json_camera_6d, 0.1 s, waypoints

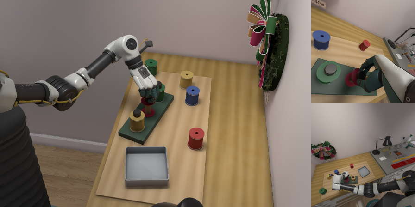R -29 -27 1431, -4 73 68, 72 49 -49, 22, tips 16 28 124, 23 65 125, 6 64 125, -10 40 59, -21 40 54. Base. Camera 1945, 3 -74 -67
{"arm": {"position": [-0.029, -0.027, 1.431], "rotation": [0.695, -0.468, 0.546, 0.718, 0.494, -0.491], "gripper": 0.022, "thumb": [0.016, 0.028, 0.124], "index": [0.023, 0.065, 0.125], "middle": [0.006, 0.064, 0.125], "ring": [-0.010, 0.040, 0.059], "little": [-0.021, 0.040, 0.054]}, "base": [0.000, 0.000, 0.000]}

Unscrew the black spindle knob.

{"arm": {"position": [-0.028, -0.027, 1.431], "rotation": [0.107, -0.667, 0.737, 0.994, 0.099, -0.054], "gripper": 0.008, "thumb": [0.015, 0.037, 0.122], "index": [0.023, 0.061, 0.124], "middle": [0.006, 0.060, 0.124], "ring": [-0.010, 0.041, 0.057], "little": [-0.021, 0.041, 0.052]}, "base": [0.000, 0.000, 0.000]}
